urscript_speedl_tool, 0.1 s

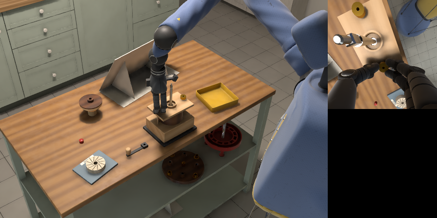R -12 1103 1320, -1 100 0, 22 0 -98, 13, tips 0 -19 176, 15 17 177, -15 17 176. Camera 2122, 1 64 76, 100 -1 0

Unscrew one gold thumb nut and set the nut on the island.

speedl(in_tool([-0.004, -0.001, 0.000, -0.01, -0.01, -1.80]), a=5)
rq_move(255)
set_thumb([0.000, -0.022, 0.011])
set_index([0.000, 0.017, 0.010])
set_middle([0.000, 0.019, 0.018])
